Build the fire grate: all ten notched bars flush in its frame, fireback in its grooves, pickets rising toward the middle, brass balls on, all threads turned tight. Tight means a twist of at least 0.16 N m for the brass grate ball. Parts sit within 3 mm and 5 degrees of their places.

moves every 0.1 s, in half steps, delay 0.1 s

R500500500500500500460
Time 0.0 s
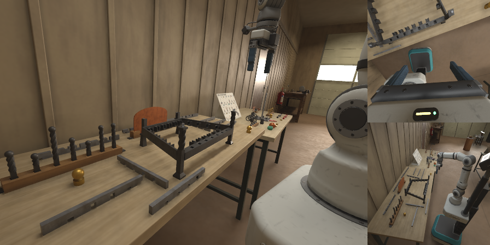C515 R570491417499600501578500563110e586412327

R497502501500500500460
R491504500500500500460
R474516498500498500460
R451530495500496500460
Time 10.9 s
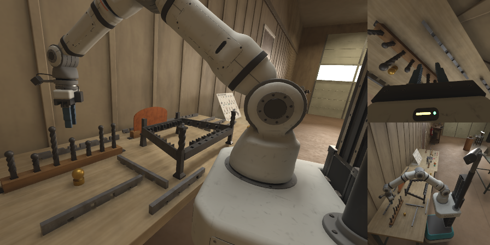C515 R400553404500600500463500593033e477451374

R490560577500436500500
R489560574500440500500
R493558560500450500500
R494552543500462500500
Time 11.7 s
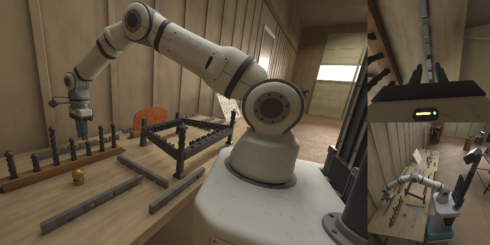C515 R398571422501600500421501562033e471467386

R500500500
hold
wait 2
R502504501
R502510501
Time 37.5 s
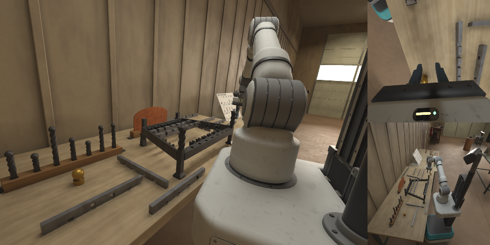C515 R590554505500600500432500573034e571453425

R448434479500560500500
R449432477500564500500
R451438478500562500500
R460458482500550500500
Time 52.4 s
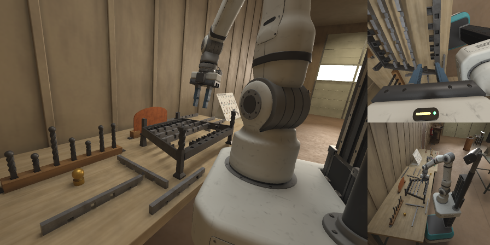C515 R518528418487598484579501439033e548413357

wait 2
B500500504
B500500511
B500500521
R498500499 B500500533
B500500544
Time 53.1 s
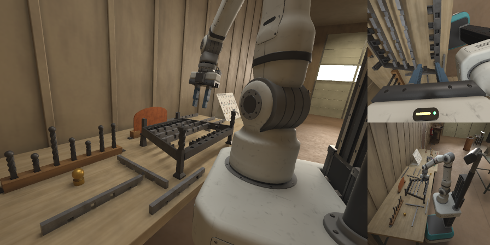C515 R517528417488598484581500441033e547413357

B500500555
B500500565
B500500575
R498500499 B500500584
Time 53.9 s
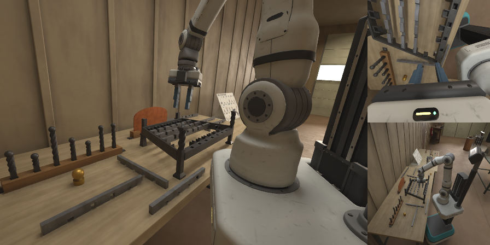C515 R496528399493598481594500467033e543413351

R501500501500498500500 B500501618
R501500499 B502503621
B500500621
B498499620
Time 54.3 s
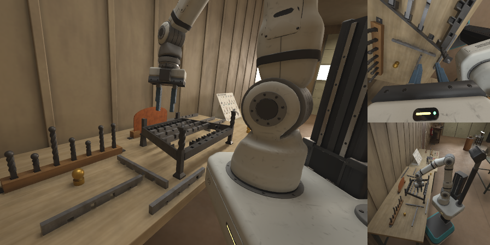C515 R483528379498598480600500492033e541413345

B501505612
B500504610
B497499604
B500504601
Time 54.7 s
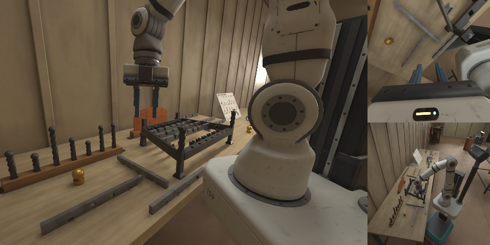C515 R476528357504598480598500519033e541413339

R498500492 B501506597
B498500590
B497501588
B499506578
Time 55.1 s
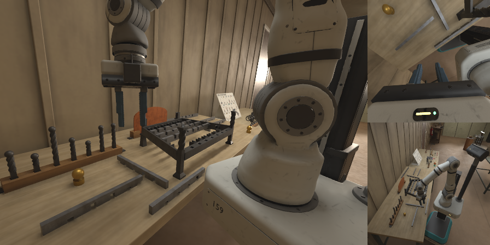C515 R474528339508598481592500540033e541413333

B499504574
R498500508 B499503569
B501506560
B500505551
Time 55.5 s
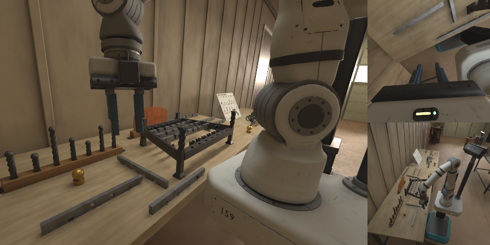C515 R476528324511598482584500554033e542413330

R500500502500502500500 B498503542
B498505531
B499505522
R500500498 B498505515
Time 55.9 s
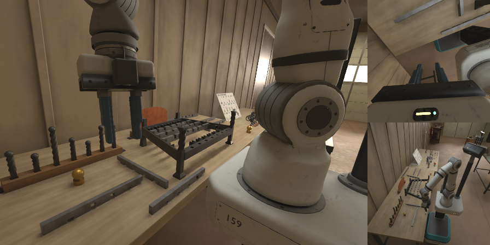C515 R477528316512598484580500560033e543413328

B494505509
B489505507
B484505507
R500500502 B478505507
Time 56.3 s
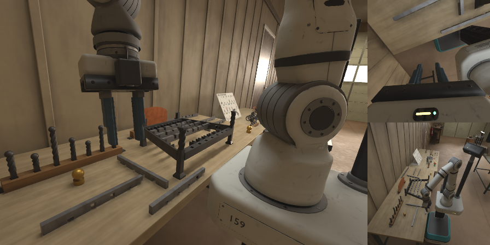C515 R479528318512598484580500561033e546413332

B473505508
B468504510
B463503512
B459503513
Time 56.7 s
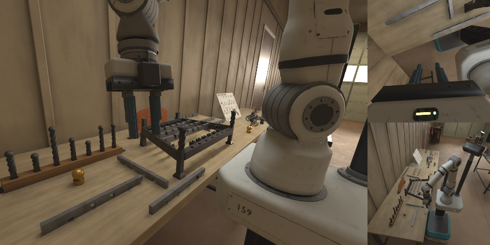C515 R486528328512598484580500560033e554413342

B456502513
B452502513
B449501514
B446501514
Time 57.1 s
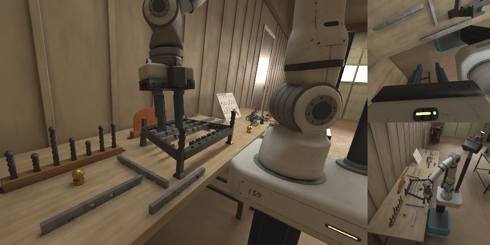C515 R498528343512598484580500560033e566413357

B444500515
B443499515
B442499515
B442498515
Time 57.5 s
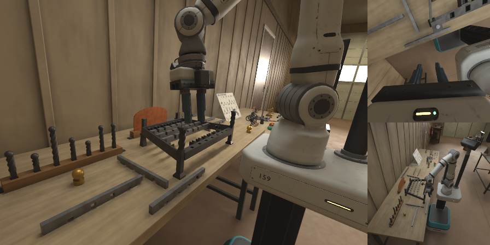C515 R513528362512598484580500560033e581413376

B442498515
B443497514
B444497512
B446497510
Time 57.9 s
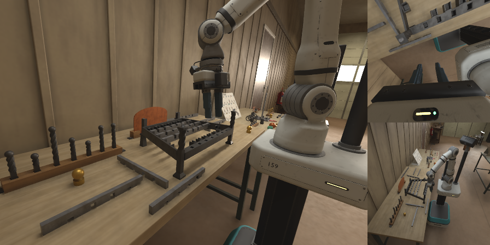C515 R529528380512598484579500561033e596413395

B449497508
B452496506
B456496503
B459496500
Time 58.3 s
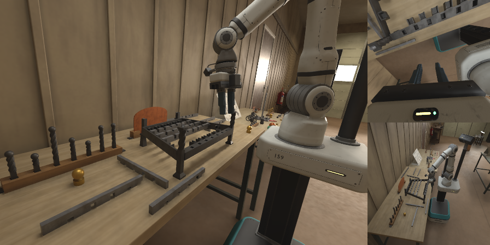C515 R542528395513598484578500563033e609413411

B463497498
B468497495
B474497494
B479497494
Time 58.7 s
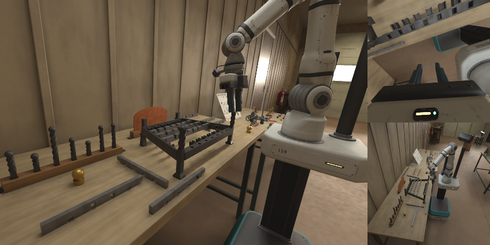C515 R551528406513598484577500564033e617413421

B484497494
B490497494
hold
B499497489
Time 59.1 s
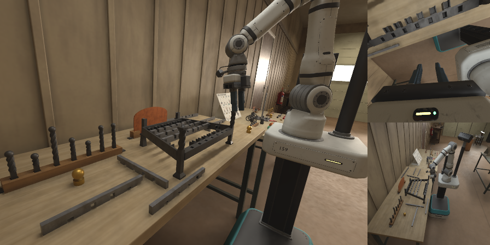C515 R554528410513598484577500564033e620413425

B500497482
B500497471
R500500502 B500497459
B500497447
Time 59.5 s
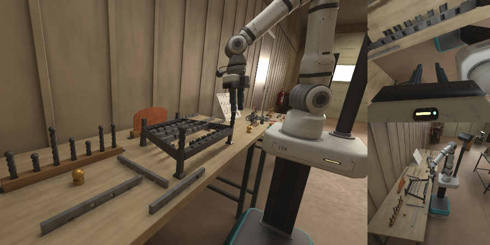C515 R553528414512598484580500560033e619413426

B500497435
B500497422
B500497412
R500500502 B500497403
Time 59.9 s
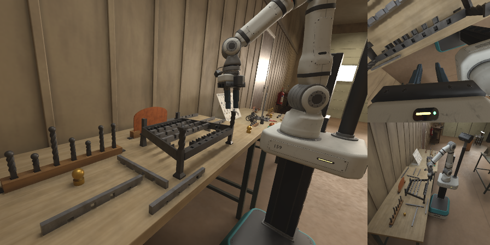C515 R551528426510598482587500549033e618413429

B501496394
R496500502500502500500 B501496388
B499499384
B499498382
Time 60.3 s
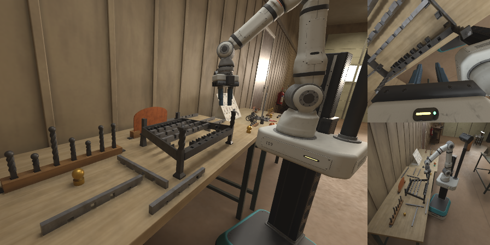C515 R549528445506598480596500529033e616413434

B501494387
B500497392
B499499395
B503494404
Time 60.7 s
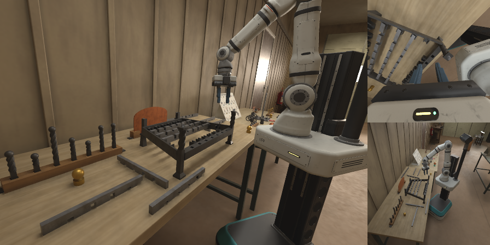C515 R556528467500598480600500503033e616413441

B502495413
B499499425
B500497432
R497502502 B500495442
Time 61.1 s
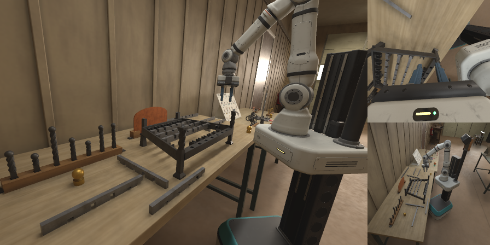C515 R563527483496598480599501484033e616412445

B498497452
R505496490 B498497461
B499495473
R496502504500498500500
